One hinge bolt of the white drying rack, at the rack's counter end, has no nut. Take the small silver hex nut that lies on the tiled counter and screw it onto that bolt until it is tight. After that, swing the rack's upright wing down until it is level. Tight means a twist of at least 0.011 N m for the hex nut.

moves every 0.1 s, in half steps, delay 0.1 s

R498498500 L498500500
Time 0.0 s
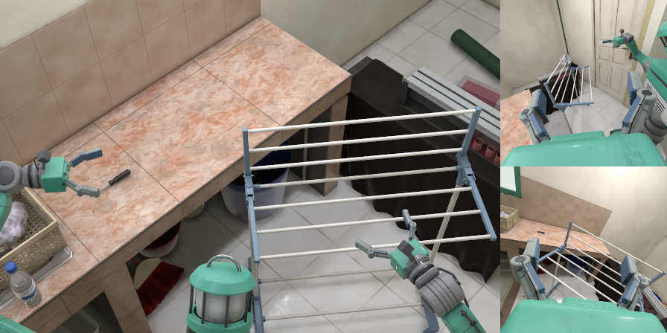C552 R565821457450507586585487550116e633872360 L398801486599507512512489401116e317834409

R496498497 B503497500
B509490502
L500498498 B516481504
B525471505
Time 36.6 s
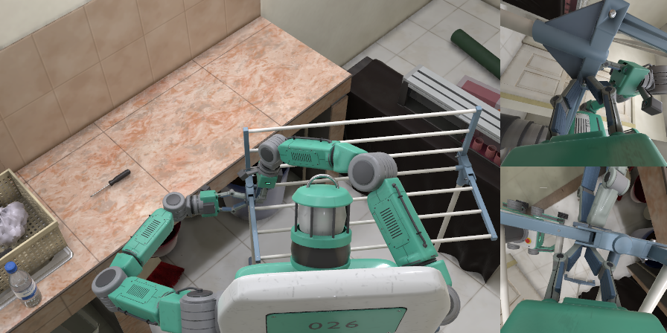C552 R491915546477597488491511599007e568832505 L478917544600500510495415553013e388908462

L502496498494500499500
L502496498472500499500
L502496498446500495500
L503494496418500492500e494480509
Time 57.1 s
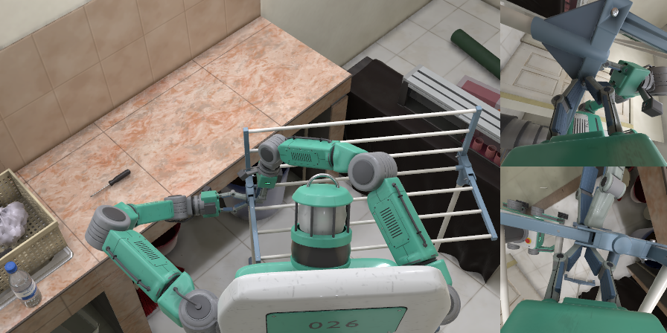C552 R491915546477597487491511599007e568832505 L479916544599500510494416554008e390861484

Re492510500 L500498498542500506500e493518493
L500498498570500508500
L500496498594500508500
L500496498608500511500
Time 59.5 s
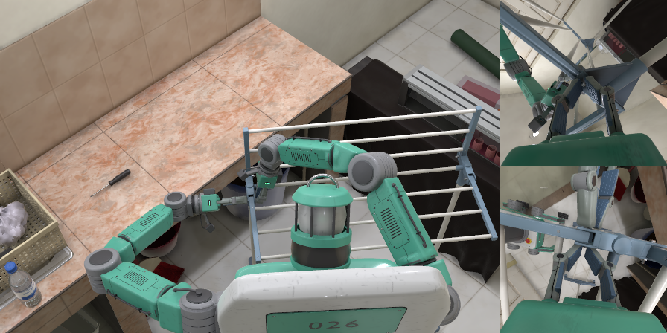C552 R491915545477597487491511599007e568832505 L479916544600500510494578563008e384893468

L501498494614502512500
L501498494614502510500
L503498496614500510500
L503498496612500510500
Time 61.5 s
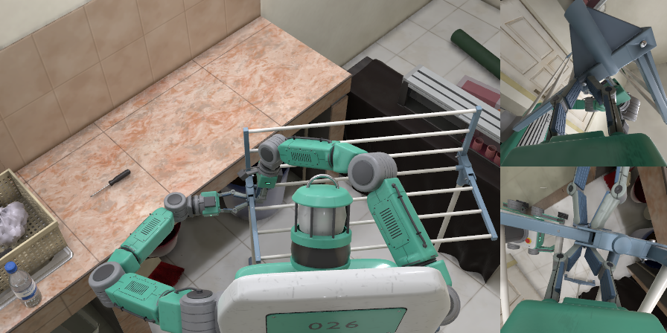C552 R491915546477597487491511599007e568832505 L479916544600500510491467594013e386903464

L502496498386500490500e495474513
L502498498386500490500
L500496498388500490500
L500494498388500488500
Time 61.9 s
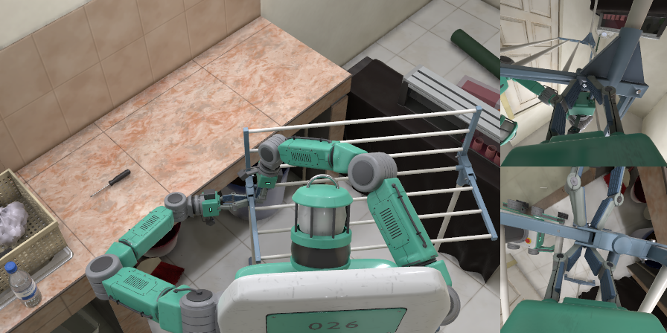C552 R491915546477597487491511599007e568832505 L479917544600501509491547588013e384896467

L502496498386500488500e501478515
L502498498386500490500
L502496498386502490500
L502496498388500490500
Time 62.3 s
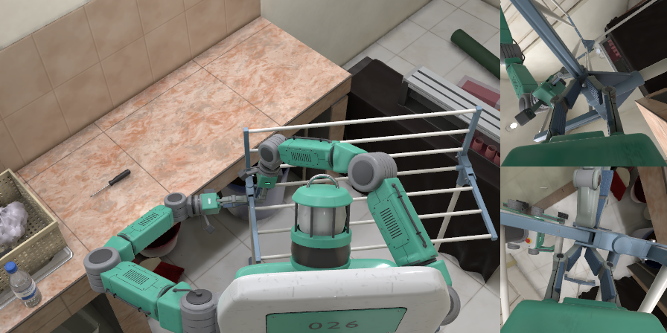C552 R491915546477597487491511599007e568832505 L479916544600500509498597525013e384890469

L502496498388500490500e502478513
L503496496388500490500
L503498496386500488500
L502496498386500488500
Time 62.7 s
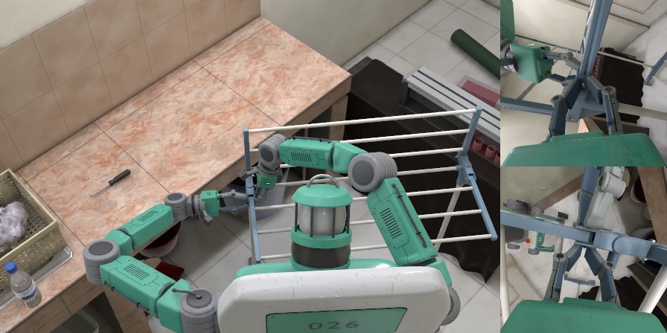C552 R491915546477597487491511599007e568832505 L479916544600500509505584446013e383885472

L502496498386500490500e505476515
L502496498386500490500
L502498498386500490500
L502496498388500490500
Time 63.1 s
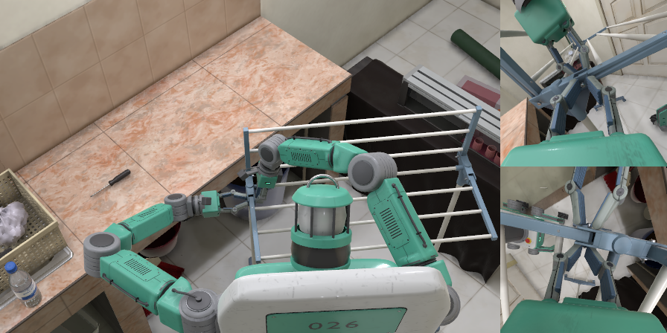C552 R491915546477597487491511599007e568832505 L479916544600499510510506401013e384877475

L502496498386500490500e509478516
L502496498386500488500
L500498498388500488500
L502498498388500490500
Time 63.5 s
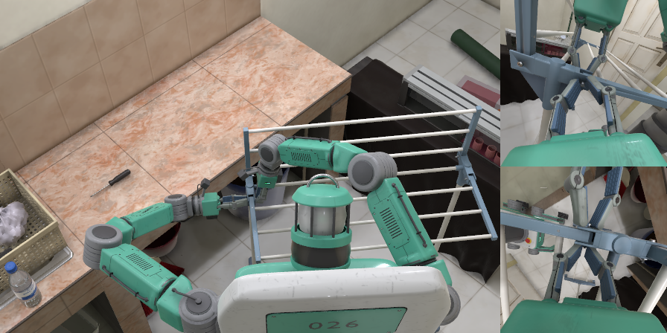C552 R491915546477597487491511599007e568832505 L479916544599499510508438422013e385873477

L502496498386500490500
L503496496386500490500e515476519
L503496496386500490500
L502496498396500490500
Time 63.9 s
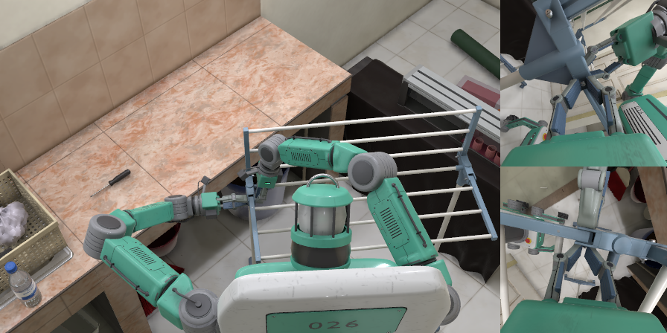C552 R491915546477597487491511599007e568832505 L479916544599500510501400492013e387866481

L502496498414500491500
L502498498442500495500
hold
L502496498494500499500
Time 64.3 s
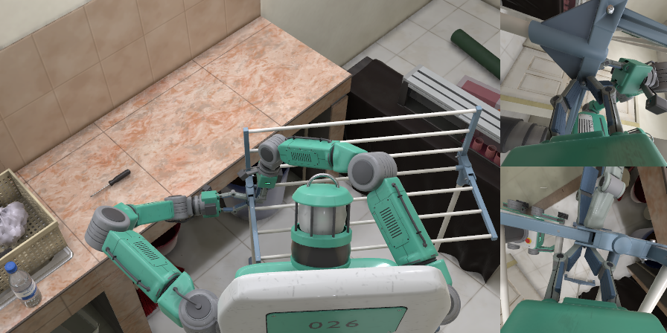C552 R491915546477597487491511599007e568831505 L479916544599500510495415552013e390861483

L500496498
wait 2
R500496498
L500496498500500500494
hold
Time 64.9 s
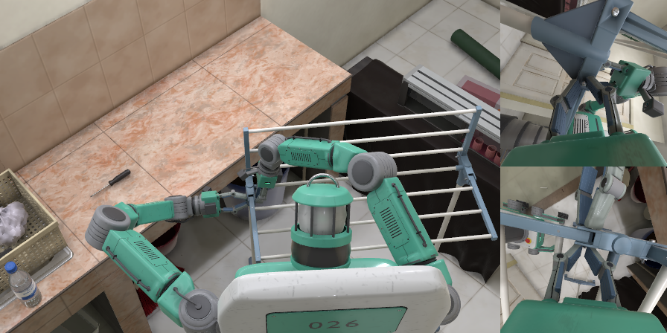C552 R491915546477597487491511599007e568831505 L479916544599500510494416554013e390861484

hold
hold
hold
hold
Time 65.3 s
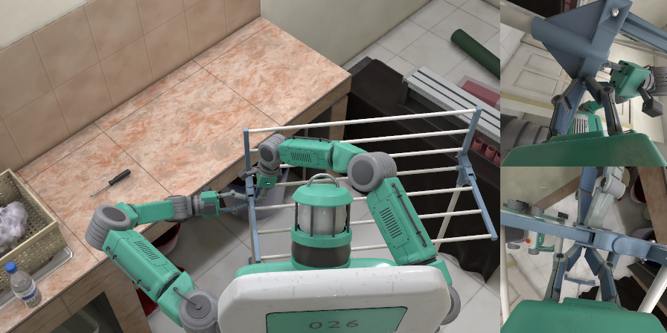C552 R491915546477597487491511599007e568831505 L479916544599500510494416555008e390861483

L502496498516500503500
Re494512501 L502496498542500506497e495518495
L503496496570500508500
L503498496594500508500
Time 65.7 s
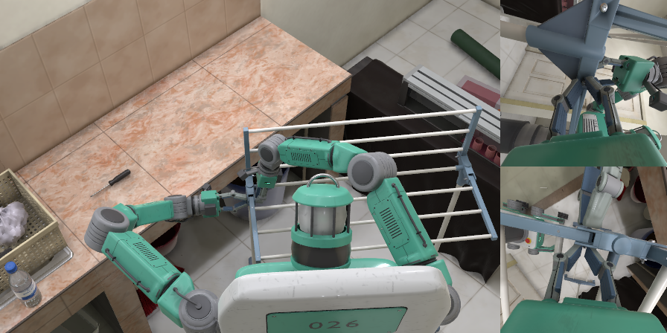C552 R491915546477597487491511599007e568832505 L479916544599500510497407537008e389862483

L503496496610502510500
L502496498614502510500e492536488
L502496498614500510500
L503496496614500510500
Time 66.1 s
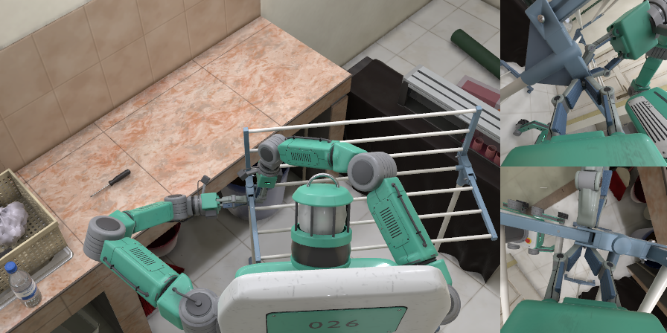C552 R491915546477597487491511599007e568831505 L479916544600500509504408461008e387868480

L503496496614500510500
L503494496614500510500e493536486
L503494496614500510500
L503494495614500510500
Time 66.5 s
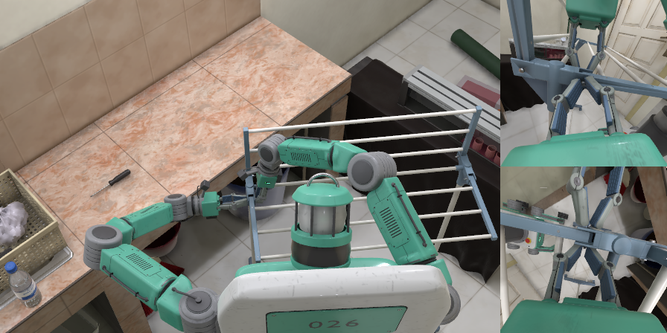C552 R491915546477597488491511599007e568831505 L479917544600500510509467406008e385874477

L503494495614500510500
L503494495614500510500
L503494495614502510500e500534490
L505494495614502510500
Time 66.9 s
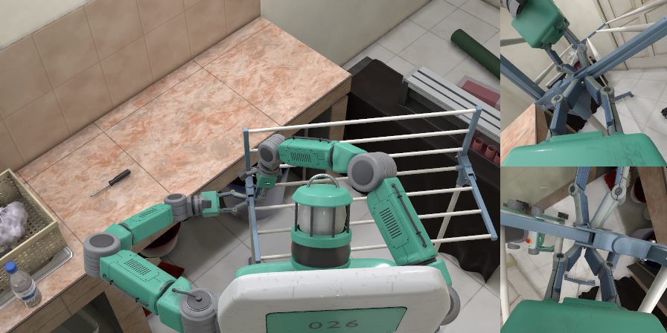C552 R491915545477597487491511599007e568832505 L479917544599500510509547412008e384880474

L505494495614502510500
L505494495614502510500
L505496493614502510500e502534488
L504496493614502510500e503536486
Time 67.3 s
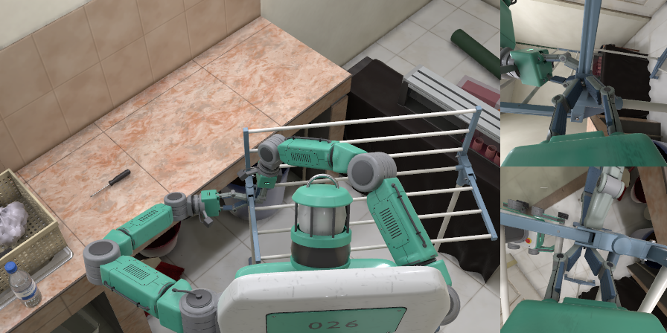C552 R491915545477597487491511599007e568832505 L479916544600500509502597475008e383885471

L504496493614502510500e504534489
L505498493614502510500e506532491
L505498495614500510500e506532491
L505498495614500510500
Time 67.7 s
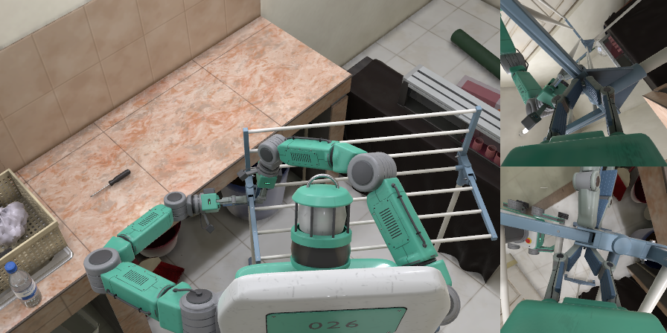C552 R491915545477597487491511599007e568832505 L479916544600500509495584554008e384892469

L505498495614502510500
L505498495614502512500
L505498495614500512500e511536488
L505498495612500510500
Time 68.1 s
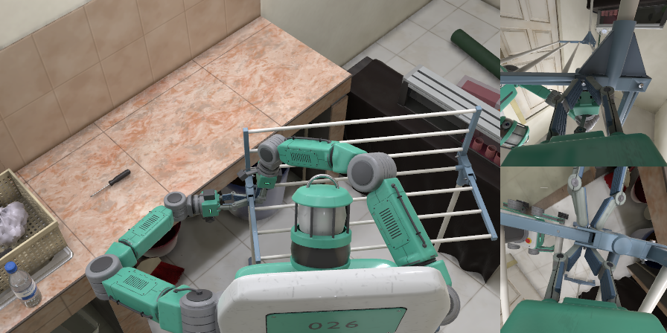C552 R491915545477597487491511599007e568832505 L479916544600501510490516598008e384897466

L505498497612500510500
L505498497614500510500
L505498497604500510500e516536493
L505498497586500509500
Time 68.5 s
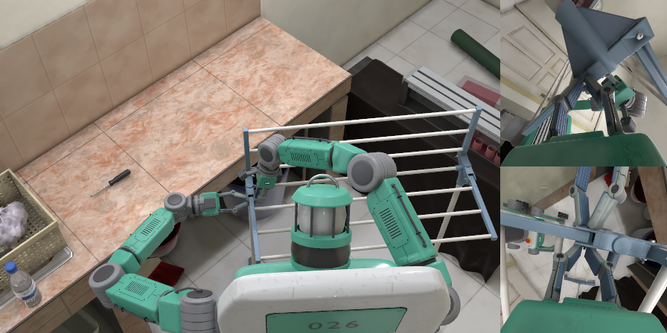C552 R491915545477597487491511599007e568832505 L479916544599500510492439579008e386904464

L505498497558500505506
L504498499528502503500
hold
L504496499500500500500
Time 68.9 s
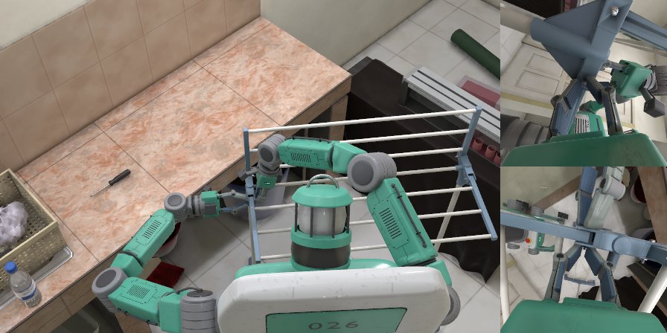C552 R491915546477597487491511599007e568832505 L479916544600500510495415553014e388908462

L503496496484500499500
L503496496458500496500
L502494498430500492500
L502496498406500492500e494478511
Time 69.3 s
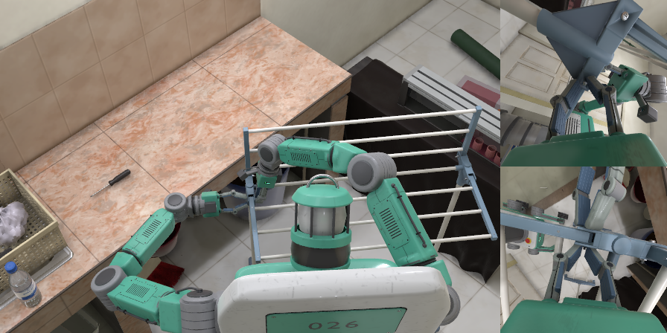C552 R491915546477597487491511599007e568832505 L479916544600500510493428569014e388907463

L502496498392500491500
L502496498386500490500
L502498498386500490500
L502498498388500490500
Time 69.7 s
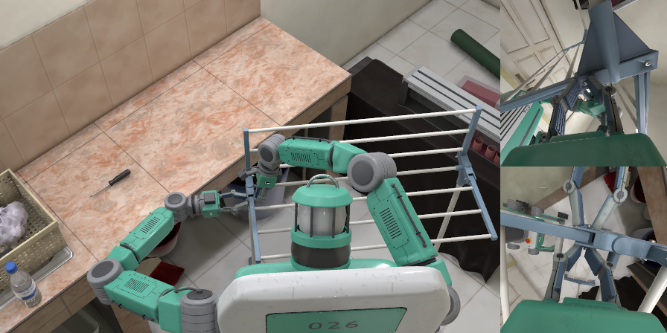C552 R491915546477597487491511599007e568832505 L479916544600500510490498600014e385901465

L502496498388500490500e497476514
L502494498386500490500
L503496496386500490500
L502496498386500490500
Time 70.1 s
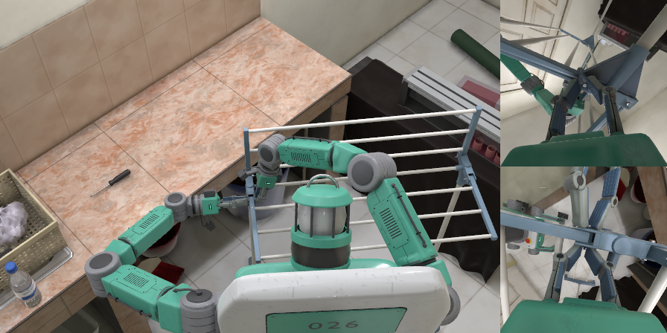C552 R491915546477597487491511599007e568832505 L479916544600500509494579561014e384893468

L502498498386500490500e501478515
L502496498388500488500
L502496498388500488500
L502496498386500490500
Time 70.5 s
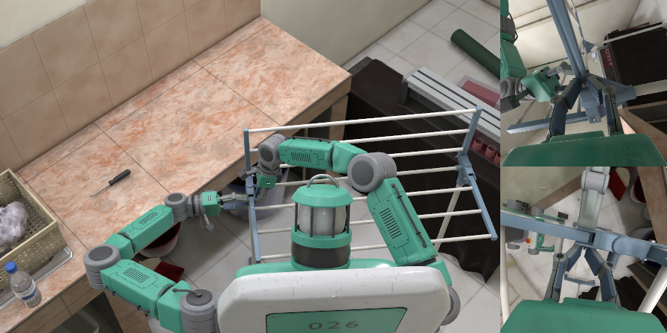C552 R491915546477597487491511599007e568832505 L479916544600500509501600494014e383889470

L503496496386500490500
L503496496386500490500e504478513
L502496498386502490500
L502498498386502488500
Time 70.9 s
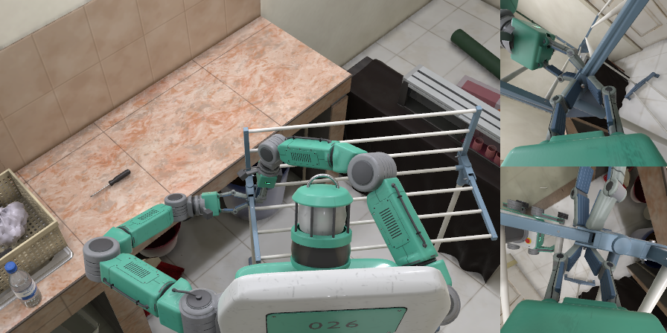C552 R491915546477597487491511599007e568832505 L479916544600500509507563423014e383883472

L502498498388500490500
L502498498388500490500e506478513
L502496498386500490500
L503496496386500490500
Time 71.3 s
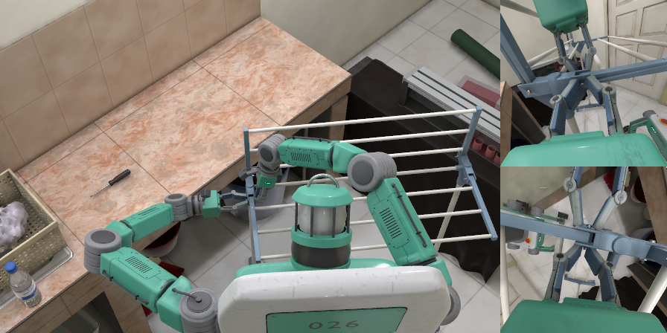C552 R491915546477597488491511599007e568832505 L479916544600499509509485401014e384877475

L502494498388500490500
L503496496388500490500
L503498496386500490500e511476516
L502498498386500490500
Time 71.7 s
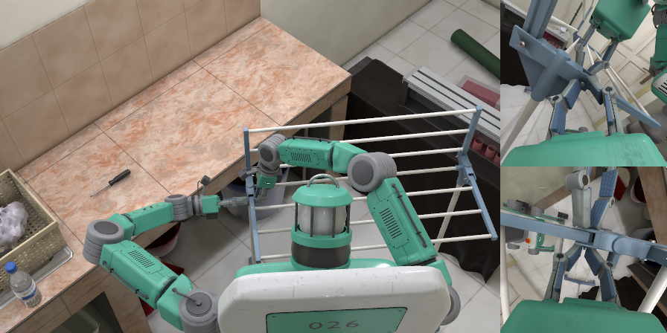C552 R491915546477597487491511599007e568832505 L479916544600500510505417444014e386870478

L502496498386500490500
L502494498386500490500
L502496498398500490500e513480515
L502498498414500491500
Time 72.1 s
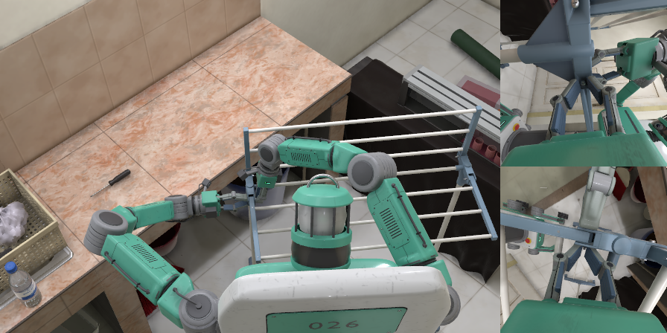C552 R491915546477597487491511599007e568832505 L479916544600500510498403523014e388864482

L502498498442500495500
L502496498474500499500
hold
L503496496500500500500
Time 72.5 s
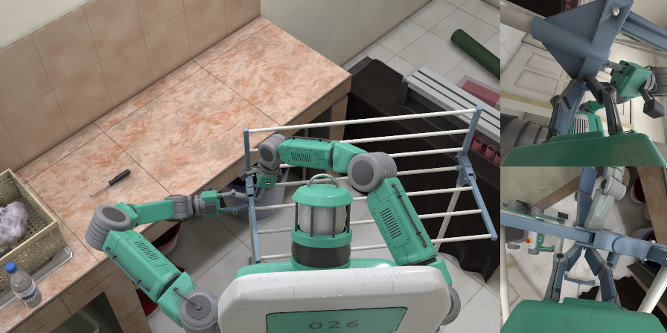C552 R491915546477597487491511599007e568832505 L479916544600500510495416555014e390861483

hold
hold
hold
L502496498500500500493
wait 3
L502498498
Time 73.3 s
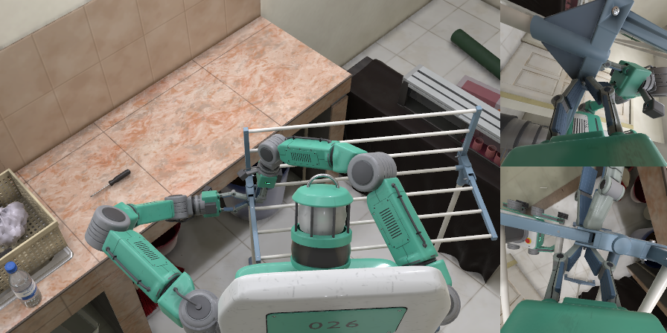C552 R491915546477597488491511599007e568832505 L479916544600500510495416555009e390861483

hold
L502498498516500501500
L502498498542500504500
L502498498570500508500
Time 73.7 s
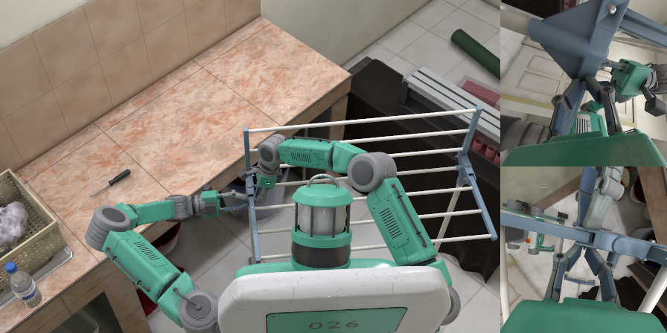C552 R491915546477597488491511599007e568832505 L479916544600500510495412548008e390862483

L502498498594500510500
L502496498608500511500
L502496498614500510500e487538483
L502496498616500511500
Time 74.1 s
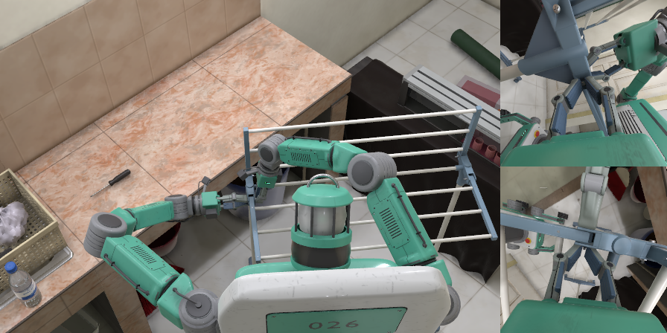C552 R491915546477597488491511599007e568832505 L479916544600500510502402481008e388866481

L503496496614500510500
L503494496614500510500
L503494496614500510500
L503494496614500510500e496534489
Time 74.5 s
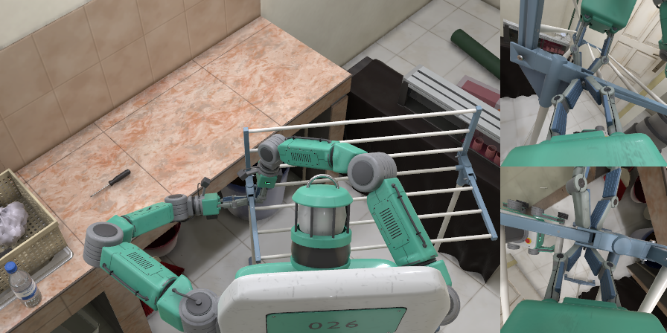C552 R491915546477597487491511599007e568832505 L479917544599500510509448415008e385872477

L503494496614502510500
L503492495614502510500
L503492495614500510500e498536487
L503492495614500510500e499540485
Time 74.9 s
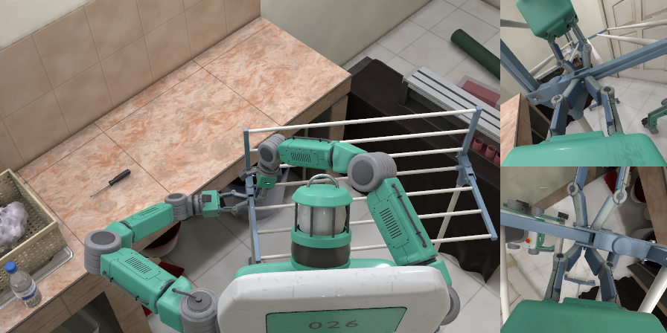C552 R491915545477597487491511599007e568832505 L479917544600500509509527404008e384878475

L503494495614502510500
L505494495614502510500
L505494495614502510500
L505496495614502510500
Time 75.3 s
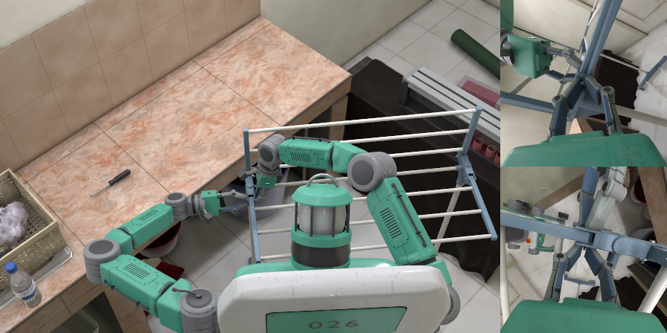C552 R491915545477597487491511599007e568831505 L479916544600500510504589455008e384885472

L505496495614502510500
L503496495614502510500e504536489
L504496493614500510500
L503498495614500510500
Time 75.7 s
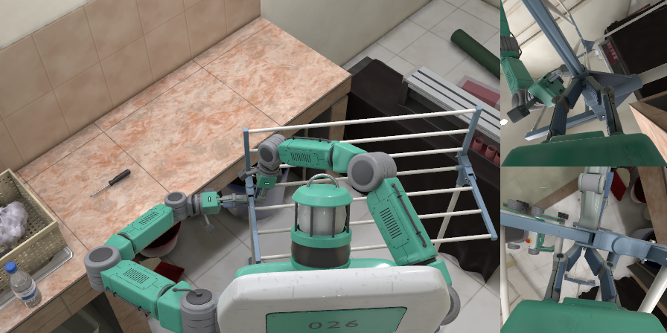C552 R491915545477597487491511599007e568832505 L479916544600500509496593536008e384890469

L505498495614502512500
L505498495614502512500
L505500495614500510500e510538490
L505500495614500510500
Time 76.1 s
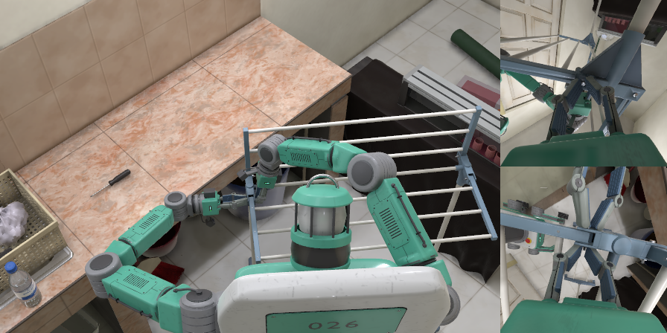C552 R491915545477597487491511599007e568832505 L479916544600500510491537593008e384896467

L505500495614500512500
L505496497614500512500e514536491
L507496497614500510500
L505496497604502510500
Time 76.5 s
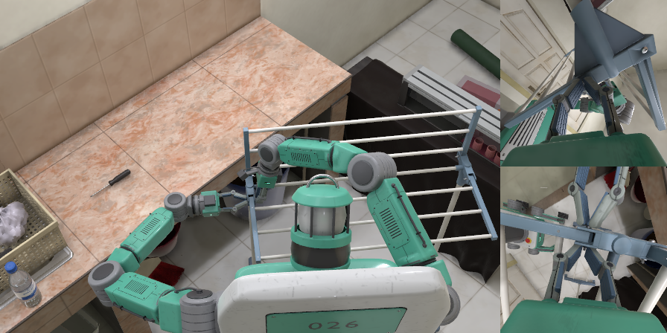C552 R491915546477597487491511599007e568832505 L479916544599500510491447584004e387905463

L505496497574502508500
L507496497534500503500
hold
hold
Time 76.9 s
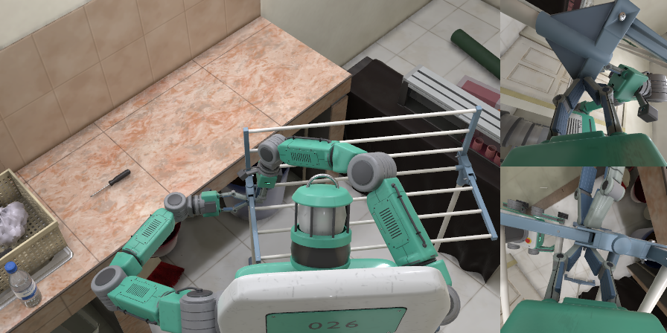C552 R491915546477597487491511599007e568832505 L479916544599500510494422562003e388907463

L502496498500500500500
hold
hold
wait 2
L500498498472500497511
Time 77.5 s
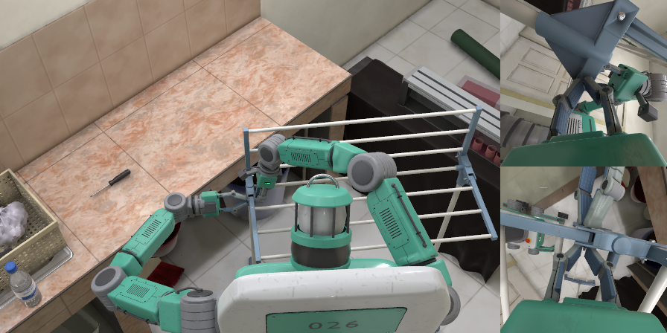C552 R491915546477597487491511599007e568832505 L479916544599500510494422562004e388907463

L498498500442502495500
L498498500412502491500
L498496500396500490500
L498496498388500490500e492474511
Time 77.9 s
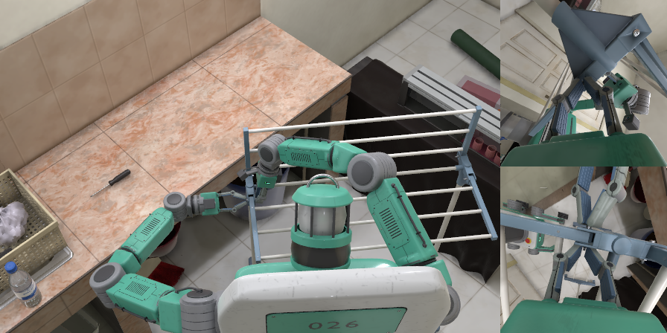C552 R491915546477597487491511599007e568832505 L478916544600500509492450586007e387904464

L498496498384500489500
L502496498384500489500
L502496498384500489500
L500496498386500490500
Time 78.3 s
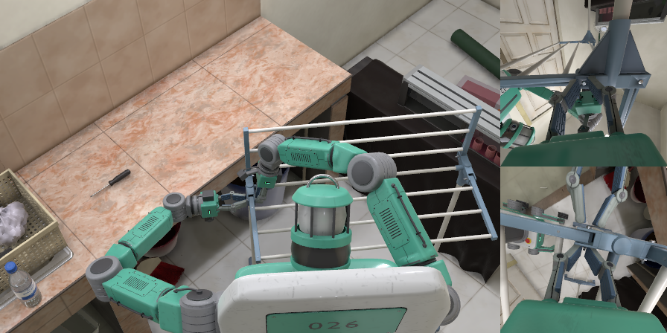C552 R491915546477597487491511599007e568832505 L478916544600500510491530595015e384897466

L500496498386500490500e500478512
L502496498386500490500
L502498498386500490500
L502496498384500489500
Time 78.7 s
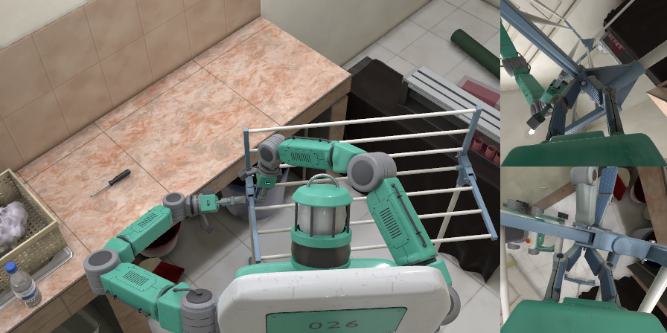C552 R491915546477597487491511599007e568832505 L478916544600500510496591541015e383891468

L502496498384500487500
L502496498386500488500e503478515
L500496498386500490500
L500496498384502489500
